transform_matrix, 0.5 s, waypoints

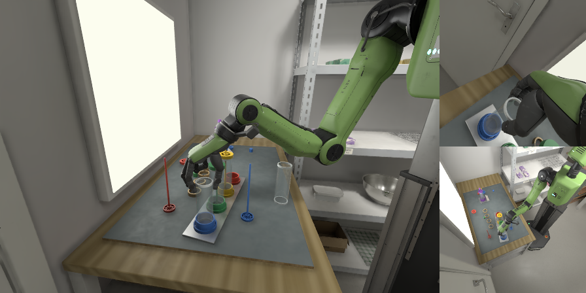R 551 -189 146, 0 0 -100, 99 -11 0, 39, tips 15 19 124, 24 72 125, 7 73 125, -11 43 55. Base. Camera 632 269 412, -25 -92 -32, -97 26 0
matrix: 0.113 0.994 0.002 0.551 0.994 -0.113 -0.004 -0.189 -0.004 0.002 -1.000 0.146; gripper: 0.039; thumb: 0.015 0.019 0.124; index: 0.024 0.072 0.125; middle: 0.007 0.073 0.125; ring: -0.011 0.043 0.055
base: 0.000 0.000 0.000

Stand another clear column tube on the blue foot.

matrix: 0.112 0.994 -0.002 0.550 0.994 -0.112 -0.003 -0.190 -0.003 -0.001 -1.000 0.156; gripper: 0.055; thumb: 0.015 0.010 0.124; index: 0.024 0.083 0.125; middle: 0.007 0.084 0.125; ring: -0.011 0.041 0.059
